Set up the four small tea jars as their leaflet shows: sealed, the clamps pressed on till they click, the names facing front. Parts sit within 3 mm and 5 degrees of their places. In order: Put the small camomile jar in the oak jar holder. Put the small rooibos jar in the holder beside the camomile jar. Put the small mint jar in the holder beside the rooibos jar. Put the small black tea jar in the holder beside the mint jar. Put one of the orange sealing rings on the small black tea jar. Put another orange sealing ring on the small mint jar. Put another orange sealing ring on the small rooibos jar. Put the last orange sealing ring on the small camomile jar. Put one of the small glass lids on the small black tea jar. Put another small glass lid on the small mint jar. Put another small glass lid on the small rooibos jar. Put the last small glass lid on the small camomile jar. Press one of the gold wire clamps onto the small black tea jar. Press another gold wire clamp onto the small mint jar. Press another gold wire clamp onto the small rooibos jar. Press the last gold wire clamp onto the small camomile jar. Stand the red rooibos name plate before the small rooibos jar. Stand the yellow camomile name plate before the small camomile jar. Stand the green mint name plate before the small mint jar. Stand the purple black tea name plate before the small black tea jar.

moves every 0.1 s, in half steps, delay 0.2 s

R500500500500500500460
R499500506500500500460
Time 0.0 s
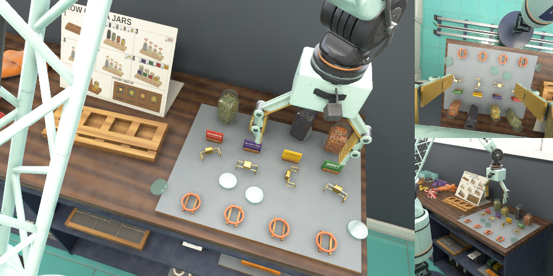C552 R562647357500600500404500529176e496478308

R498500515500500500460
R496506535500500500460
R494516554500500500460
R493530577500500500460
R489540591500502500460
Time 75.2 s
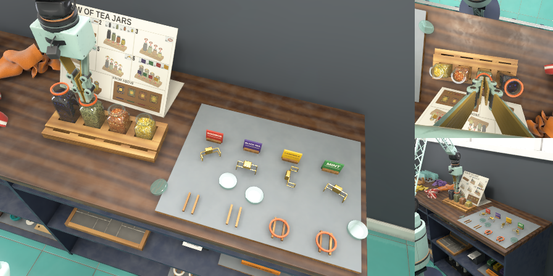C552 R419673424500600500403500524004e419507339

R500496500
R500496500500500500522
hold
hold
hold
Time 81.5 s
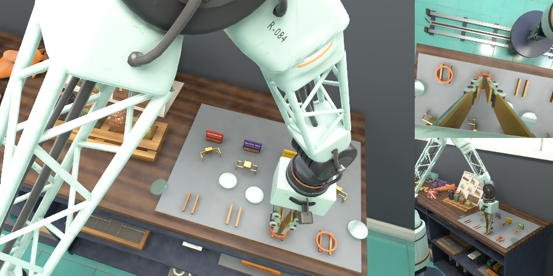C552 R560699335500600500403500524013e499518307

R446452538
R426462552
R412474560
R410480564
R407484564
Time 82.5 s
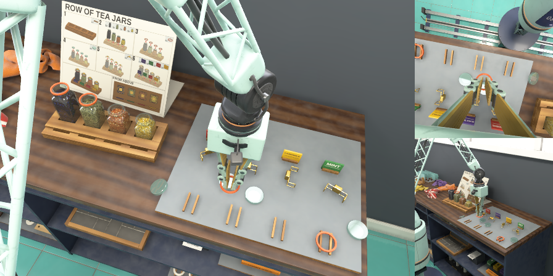C552 R522684362502600499403502524013e467506315

R407484564
R407484564
R407484564
R407484564
R409484565
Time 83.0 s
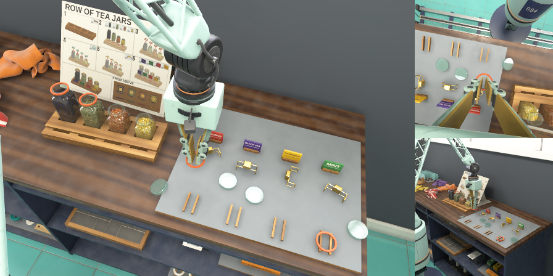C552 R498680378502600499403502524013e453503320

R409484565
R407484564
R407484564
R408486567
R408484567
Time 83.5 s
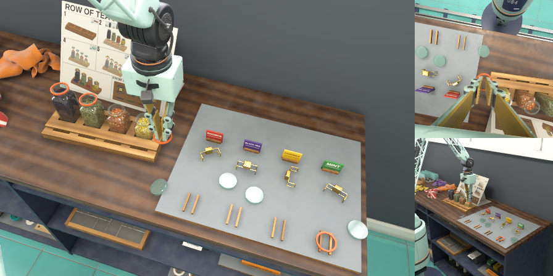C552 R474676395502600499403502524013e441503324

R409486565
R409486565
R413486563
R419488557
R435496545
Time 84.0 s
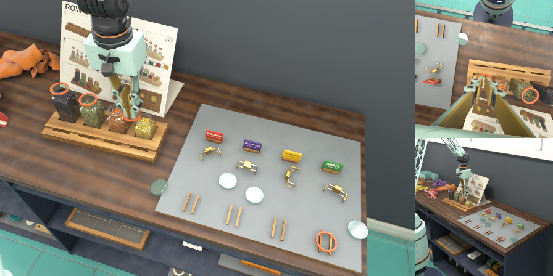C552 R451672412502600499403502524013e431504331

R455506534
R478514518
R493518508
R499514502
hold
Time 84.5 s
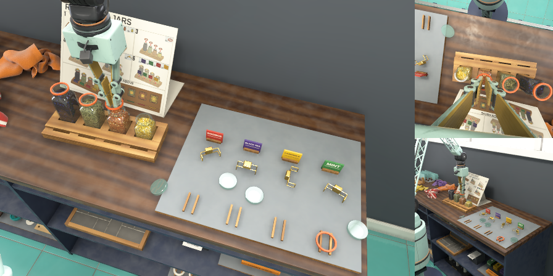C552 R441673419501600499403501524013e428506336

hold
hold
hold
R501510498
R501518498
R502520501
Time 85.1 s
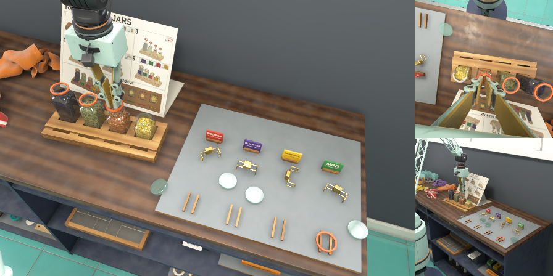C552 R441674419500600500403500524013e428506336

R500516500
hold
hold
hold
R500500500500500500493
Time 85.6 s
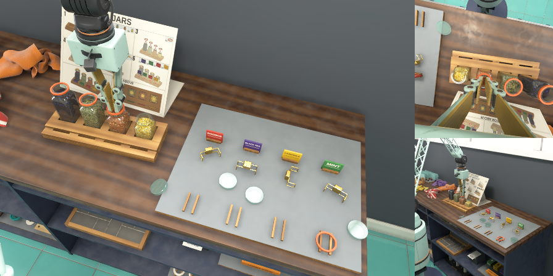C552 R441677419500600500403500524013e429507339

R500500500500500500493
R500500500500500500493
R500500500500500500494
R500500500500500500495
hold
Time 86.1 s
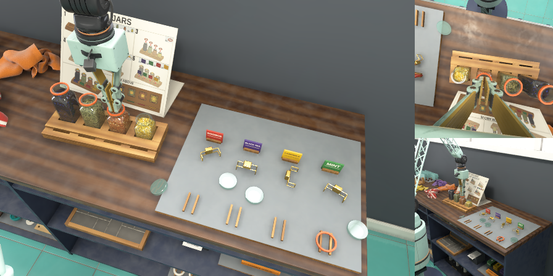C552 R441677419500600500403500524003e428507339

hold
R500498500
R500496500500500500522
hold
hold
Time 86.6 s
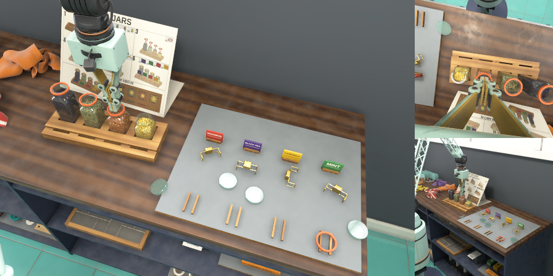C552 R441677419500600500403500524000e428507338

hold
hold
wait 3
R500490500
R504478498
R518466489
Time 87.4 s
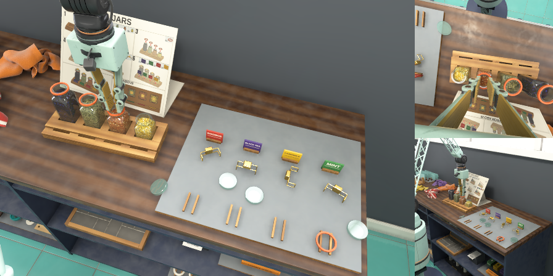C552 R441677419500600500403500524022e428507338

R536464477500500500478
R562474460
R583490448
R596506442
R597510440
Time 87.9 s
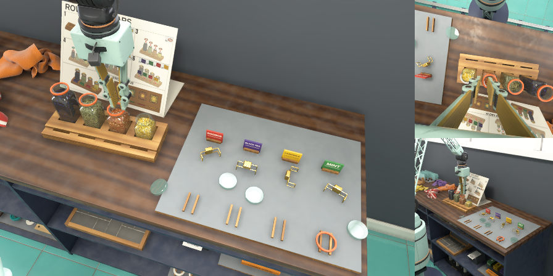C552 R450670413499600501403499524009e433503328

R598514439
R598516439
R598516439
R599516440
R599516440
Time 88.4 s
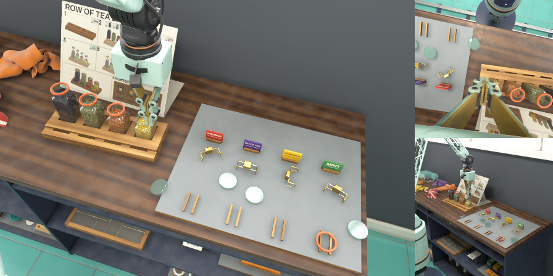C552 R475673397498600501403498524000e444502322

R599516437
R598516439
R598516439
R599516440
R598516439
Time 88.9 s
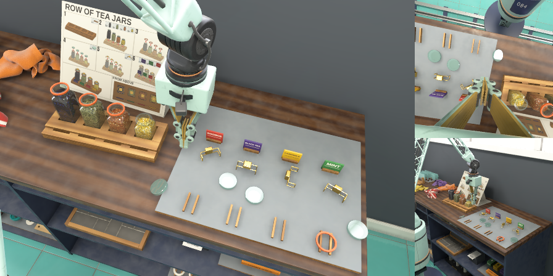C552 R501676382498600502403497524000e456504318

R600516438
R599516440
R600516438
R598516439
R599516437
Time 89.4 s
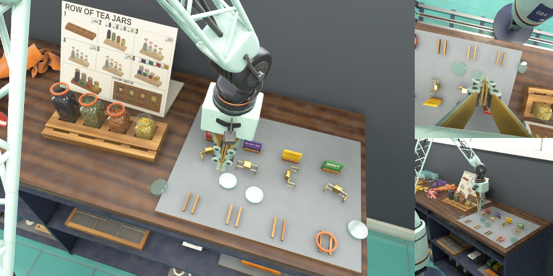C552 R528681364498600502403497524000e471507314

R599514440
R599516440
R599516440
R599516440
R599516440
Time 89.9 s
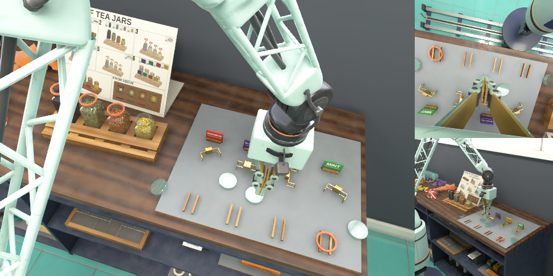C552 R551684350498600501403498524000e487512309

R599516440
R599516440
R596516442
R589518445
R572518456
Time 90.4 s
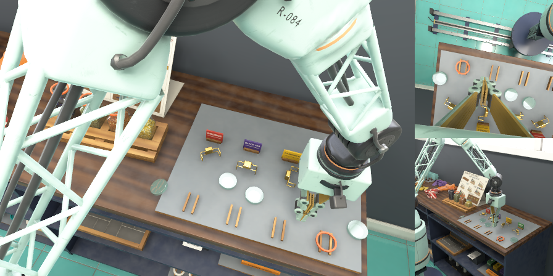C552 R576688334498600501403498524000e503519303

R553520468
R528522484
R512524495
hold
R501506503
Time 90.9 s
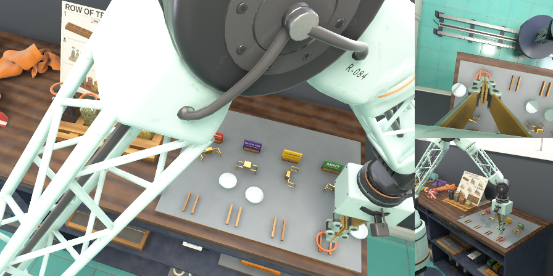C552 R590693325498600501403498524000e512525300

hold
hold
R500508500
R500516500
R500528500
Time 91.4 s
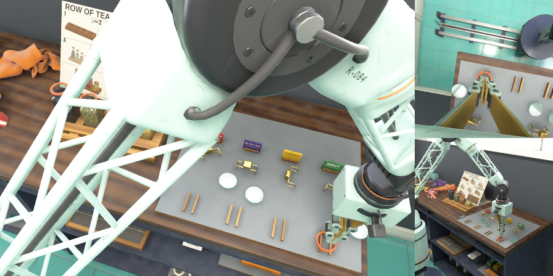C552 R590694326500600500403500524000e512525301

R500532500
R500528500
R498520499
R498510499
R500504500500500500514
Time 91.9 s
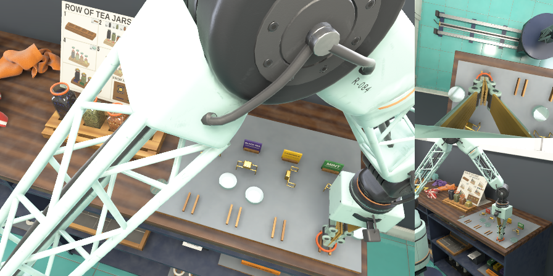C552 R590701326500600500403500524000e516528302

hold
hold
hold
hold
hold
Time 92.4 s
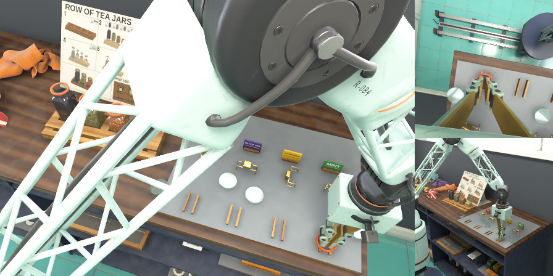C552 R590701326500600500403500524013e516528302

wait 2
R500490500
R496478502
R484460512
R465452524
R438452543
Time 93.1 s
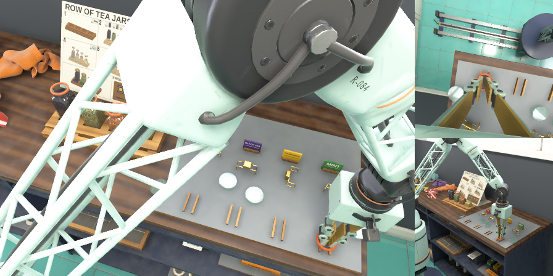C552 R589697327500600500403500524013e513526302

R417464556500500500500
R405478565
R405484565
R404486567
R402486566
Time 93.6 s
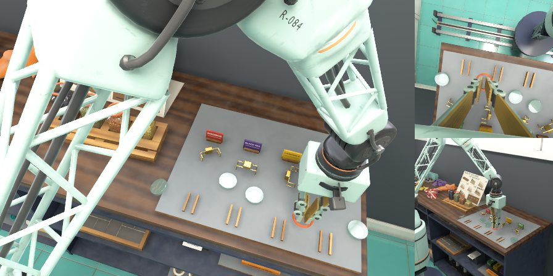C552 R569689341502600500403502524013e496516307

R402486566
R404488567
R404488567
R403488569
R401488568
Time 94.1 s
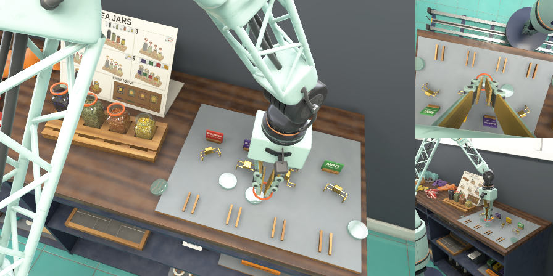C552 R544685358502600499403502524013e480510314

R401486568
R402486566
R404488567
R404488567
R401488568
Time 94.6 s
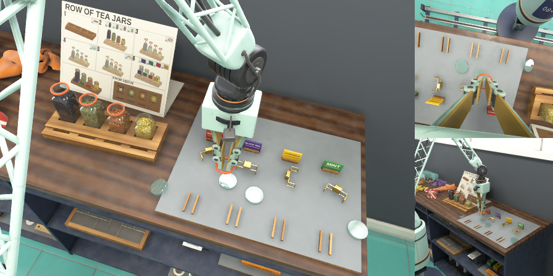C552 R518682375502600499403502524013e465507320

R404488567
R403488569
R403486569
R403486569
R402488566
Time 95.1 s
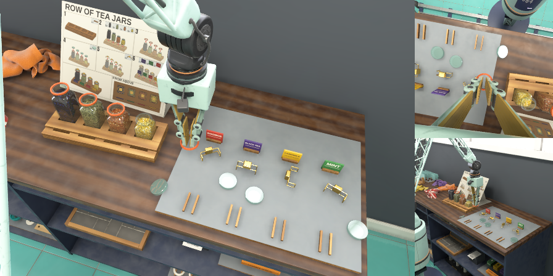C552 R493678392502600499403502524013e451505326

R404488567
R407488564
R414490561
R430498550
R449504537
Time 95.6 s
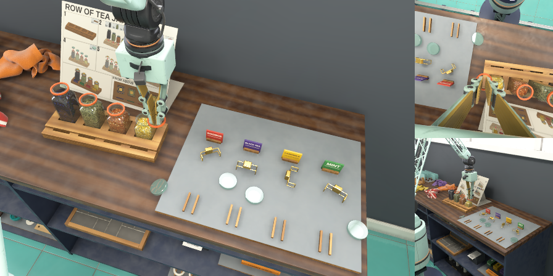C552 R469675408502600499403502524013e440505332

R472514521
R491520508
R501516503
hold
R500500500
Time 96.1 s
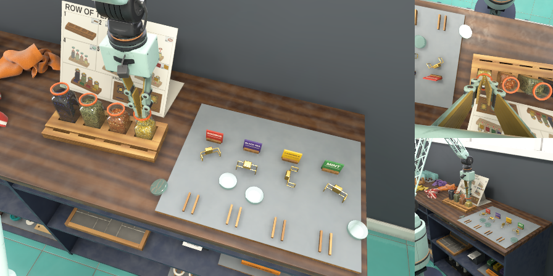C552 R462678414500600500403500524013e438507337

hold
hold
R500508500
R500518500
R500520500
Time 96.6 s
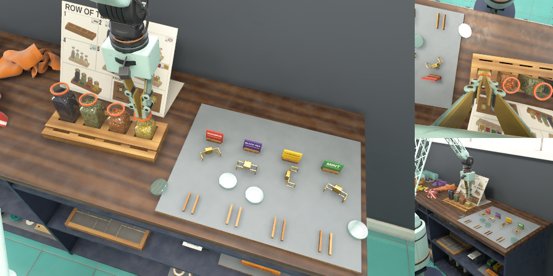C552 R462678413500600500403500524013e438507337

R500514500
R500506500
R500504500
hold
R500500500500500500493
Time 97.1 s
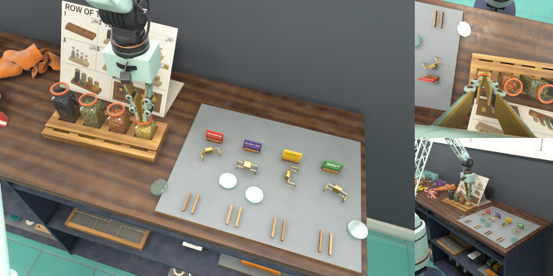C552 R462682413500600500403500524013e439508339

R500500500500500500493
R500500500500500500493
hold
R500500500500500500495
hold
R500498500
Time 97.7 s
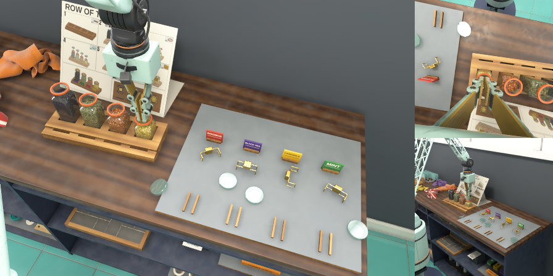C552 R462682413500600500403500524004e439508339

R500496500
R500496500500500500522
hold
hold
hold
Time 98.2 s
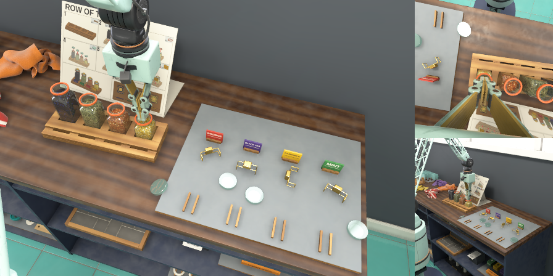C552 R462681413500600500403500524001e439508339

hold
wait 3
R500490500
R504478498
R516468488
R534468478
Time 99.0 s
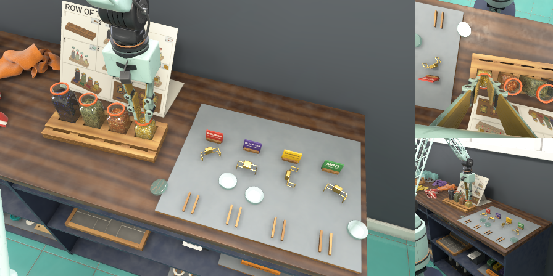C552 R462680413500600500403500524022e439507337

R557484461
R578502448
R590516441
R592522437498500499540
R594526437498500496540
